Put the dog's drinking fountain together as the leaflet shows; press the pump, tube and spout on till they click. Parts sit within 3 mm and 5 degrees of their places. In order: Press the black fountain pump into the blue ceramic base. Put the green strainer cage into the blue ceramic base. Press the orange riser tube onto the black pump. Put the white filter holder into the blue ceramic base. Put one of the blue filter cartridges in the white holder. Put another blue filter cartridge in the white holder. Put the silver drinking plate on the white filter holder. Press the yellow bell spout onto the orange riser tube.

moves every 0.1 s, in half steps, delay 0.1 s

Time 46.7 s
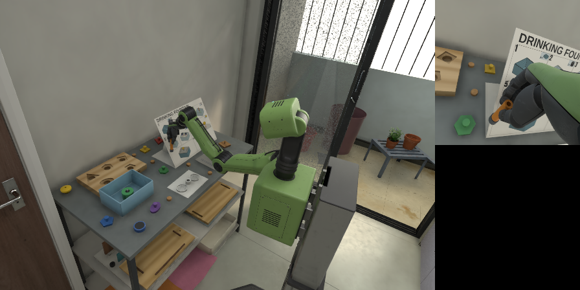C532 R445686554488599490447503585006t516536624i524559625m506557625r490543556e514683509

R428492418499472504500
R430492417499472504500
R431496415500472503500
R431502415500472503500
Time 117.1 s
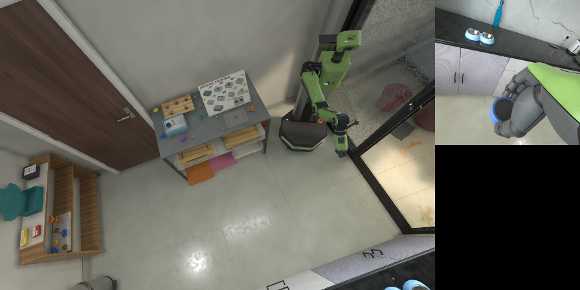C564 R638816374520598495486498401043t515515625i524573626m506574625r490544556e626819454

B533500488
B536500487
B538500485
B542500483
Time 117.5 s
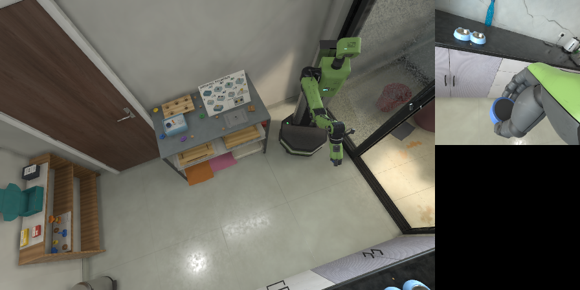C564 R628816360520598495482498402043t515515625i524573626m506574625r490544556e619819441

B545500481
B548499479
B550499477
B553499477
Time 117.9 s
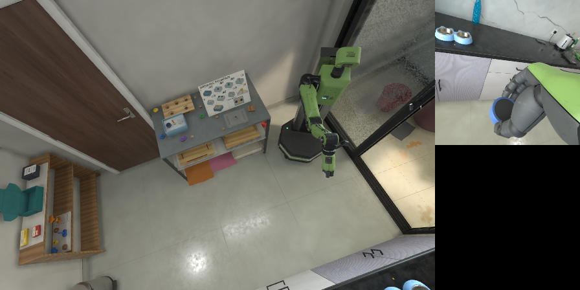C564 R612816342519598493476498403043t515515625i524573626m506574625r490544556e609819423

B555499477
R498500500500500500500 B558499475
B560499474
B562498472
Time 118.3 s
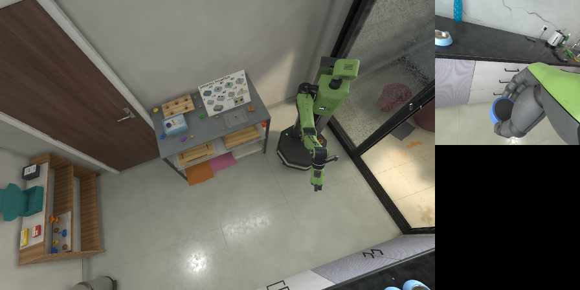C564 R592816322519598492469498405043t515515625i524573626m506574625r490544556e595819403

B564498472
B566498473
B567498472
B569498470
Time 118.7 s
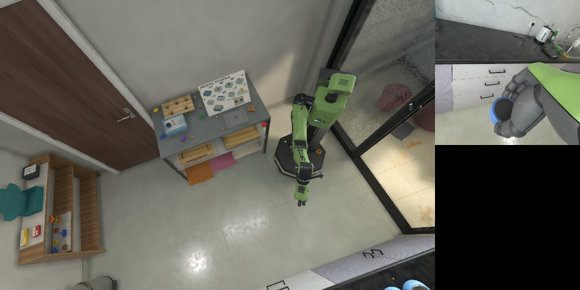C564 R566816301518598490460498408043t515515625i524573626m506574625r490544556e576819381

B570498470
B572498470
B573498469
B574498468
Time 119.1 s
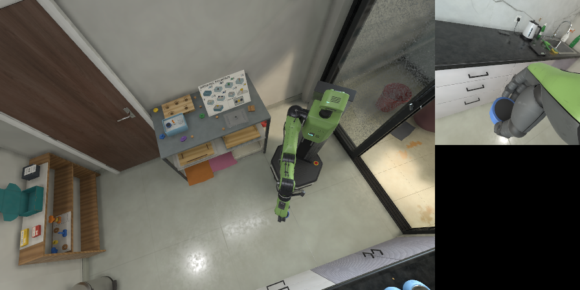C564 R537816280517598489452498412043t515515625i524573626m506574625r490544556e554819360

B574498468
B575498468
B576497467
B576497467
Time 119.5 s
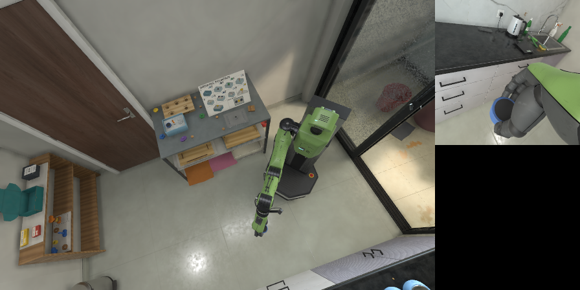C564 R504816262516598487443498418043t515515625i524573626m506574625r490544556e529819339

B576497469
B576498469
B575498469
R500500500 B574497468
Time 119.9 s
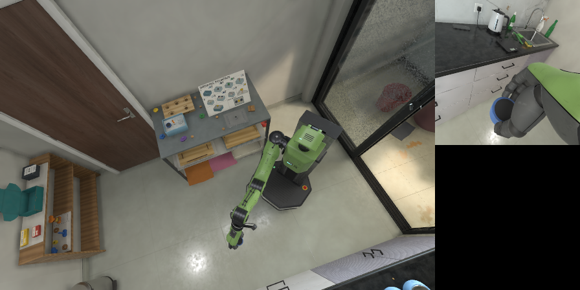C564 R469817247514598486435498424043t515515625i524573626m506574625r490544556e502819321

B575497467
B574497469
B573498470
B572498471
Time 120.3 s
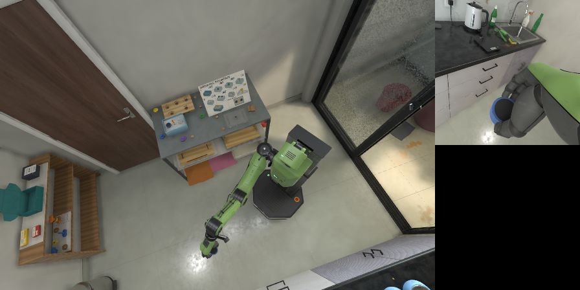C564 R433817236513598484428498431043t515515625i524573626m506574625r490544556e473819307

B571498471
B569498471
B568498472
B566498473
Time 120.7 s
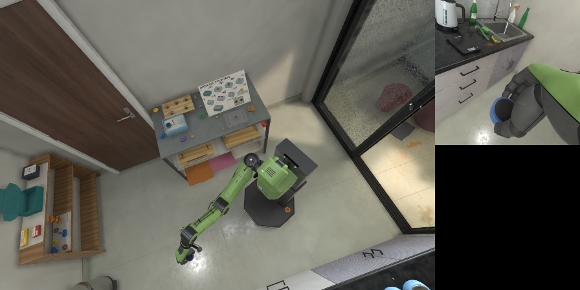C564 R398817229511598483422498438043t515515625i524573626m506574625r490544556e445819295

B565498474
B562498475
B560498476
B558499477
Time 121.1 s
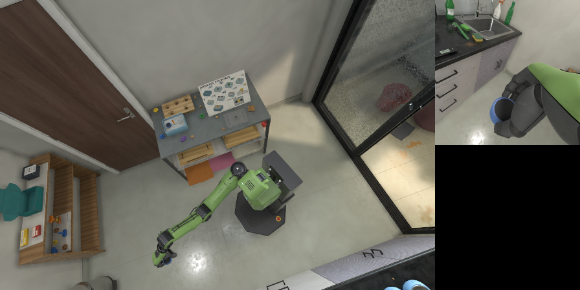C564 R367817225510598482417498445043t515515625i524573626m506574625r490544556e419819288

B556499478
B554499478
B551499479
B548499481
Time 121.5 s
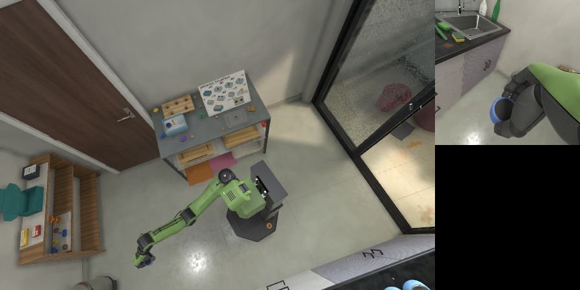C564 R340817224509598482413498450043t515515625i524573626m506574625r490544556e396819282

R502498500i498488497m500489497 B545499482
B543499483
B540499484
B537500486
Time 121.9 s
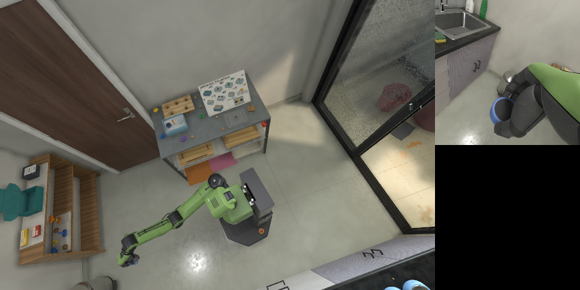C564 R318817225507598481410498456043t515515625i523573625m506573625r490544556e378819280

R502498500 B533500488
B530500487
B527500488
B524500490
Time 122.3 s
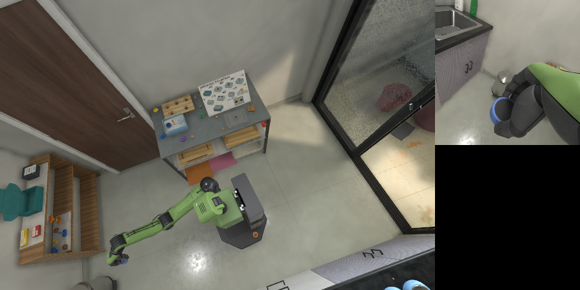C564 R303816225507598481409498459043t515515625i523573625m506573625r490544556e365819278

B520500491
B516500492
B513500494
B510500495
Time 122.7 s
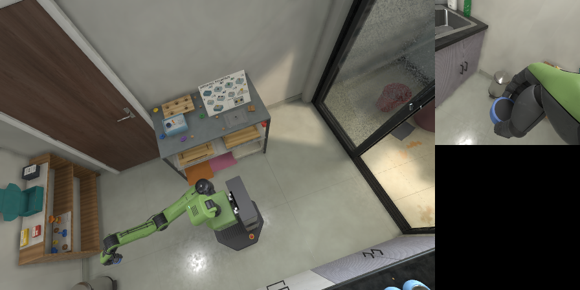C564 R295816225506598481408498461043t515515625i523573625m506573625r490544556e357819277

B507500496
hold
hold
hold
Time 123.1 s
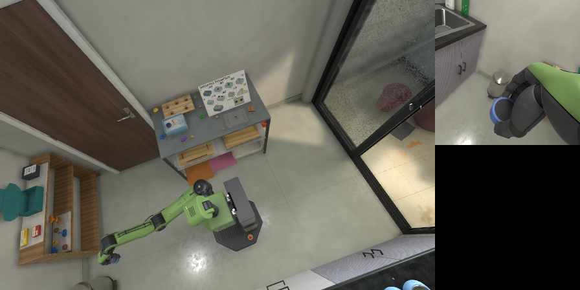C564 R293817226506598481408498461043t515515625i523573625m506573625r490544556e356819277

hold
B502500496
B504500489
B505500482
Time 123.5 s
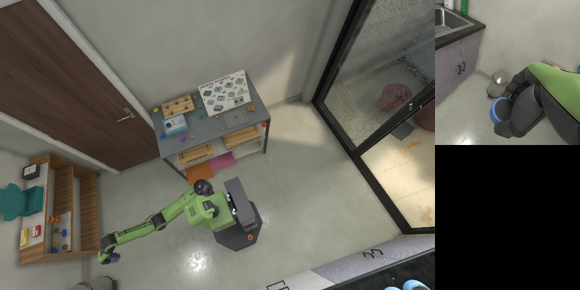C564 R292816227506598480407498462043t515515625i523573625m506573625r490544556e355819277

B507500476
B509500470
R500500502 B511500465
B512500459
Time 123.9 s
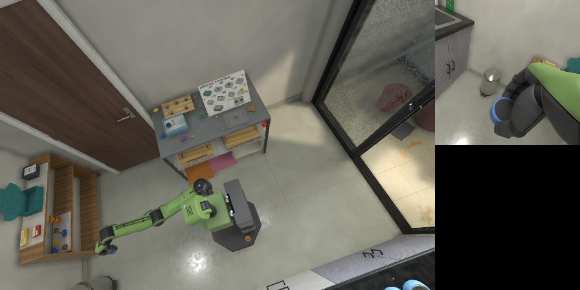C564 R284816239504598480405498470043t515515625i523573625m506573625r490544556e352819284

B514499453
R500500502 B516499447
B517499444
B518499440
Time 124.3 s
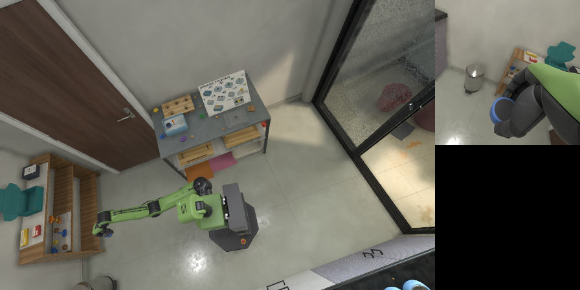C564 R270816268501598480401498487043t515515625i523573625m506573625r490544556e344819301

B519499434
B521499430
B522498427
R500500502 B523498424
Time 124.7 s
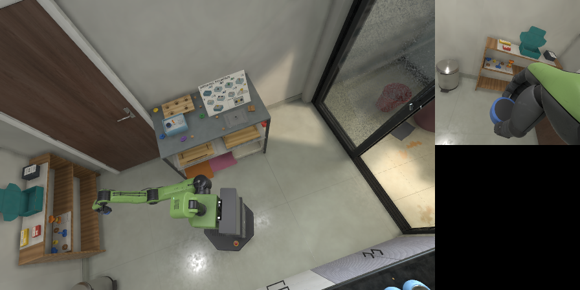C564 R260816306497598480400498508043t515515625i523573625m506573625r490544556e340819322

B523498422
B524498421
B524498418
R500500502 B525498417
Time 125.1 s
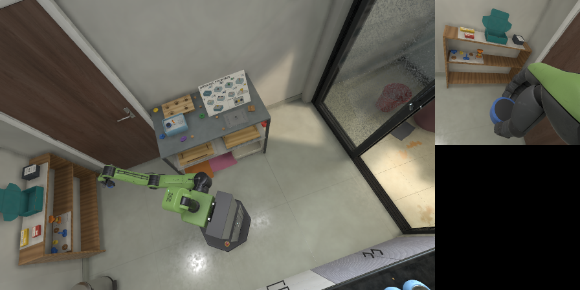C564 R259816351492598481405498532043t515515625i523573625m506573625r490544556e340819348

B525498417
B525498417
B525498416
R502498500 B524498417
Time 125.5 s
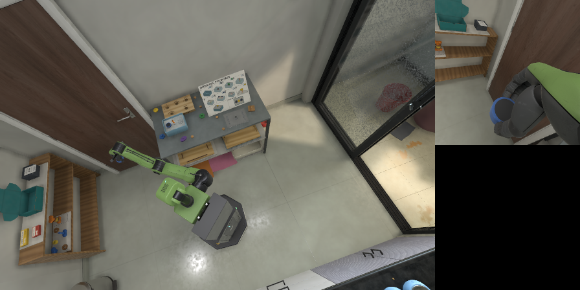C564 R268817391488598484415498552043t515515625i523573625m506573625r490544556e345819367

B524498419
B524498421
B523498423
B522498426
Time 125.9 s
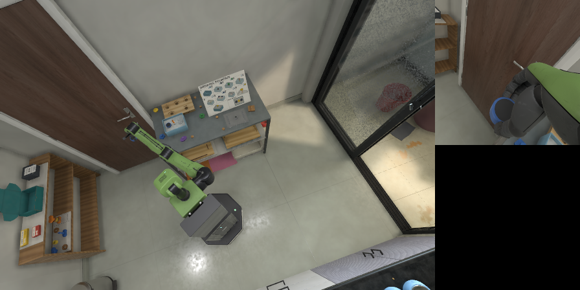C564 R291817437484598488433498574043t515515625i523573625m506573625r490544556e360819395

B521498429
B520498433
B519498436
B517498441
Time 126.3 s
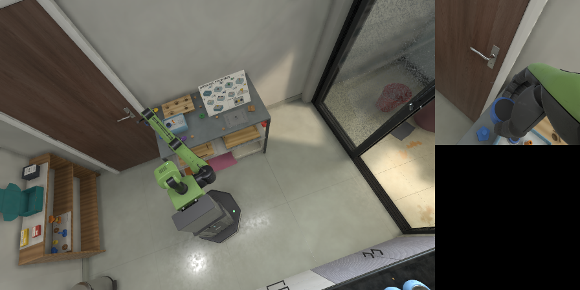C564 R316817466482598491450498586043t515515625i523573625m506573625r490544556e375819410

B516498446
R500498498 B515498451
B513498457
R498500500 B511498462
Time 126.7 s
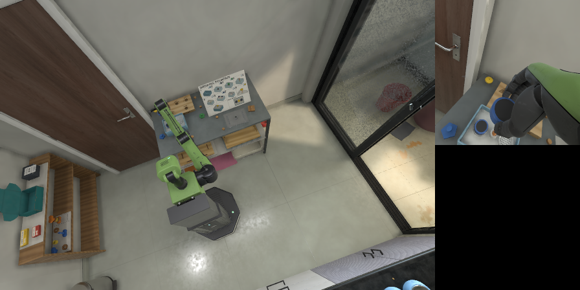C564 R336816482480598494462498593043t515515625i523573625m506573625r490544556e385819418

B509498468
B507499473
B506499479
R498498500 B504499484
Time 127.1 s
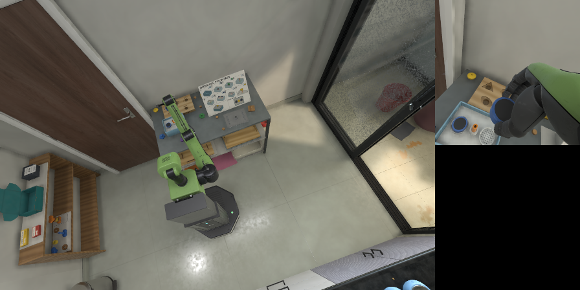C564 R350817491480598496471498596043t515515625i523573625m506573625r490544556e393819423

R496498500 B502499491
hold
hold
hold
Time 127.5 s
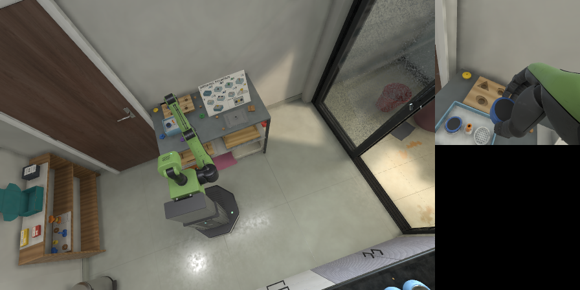C564 R352816493480598496472498596043t515515625i523573625m506573625r490544556e396819424

R502500500
hold
hold
hold
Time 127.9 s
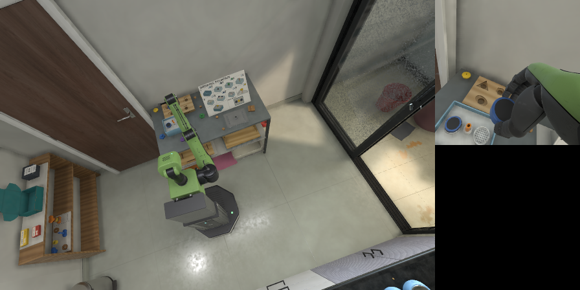C564 R353816493480598496473498596043t515515625i523573625m506573625r490544556e396819424

R498514502 B500500500
R497532506498498500500
R497552510
R495568512498496500500
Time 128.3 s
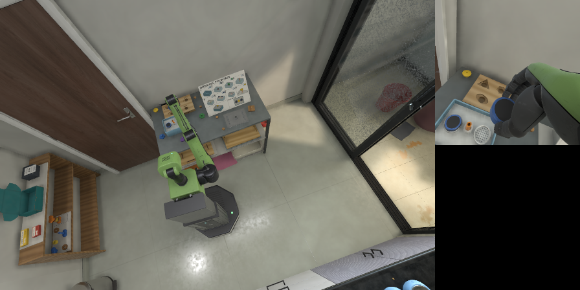C564 R352823494480598495472499596043t515515625i523573625m506573625r490544556e396823424

R497584514498496498500
R497594514498496500500
R497600514498496500500
R497600512
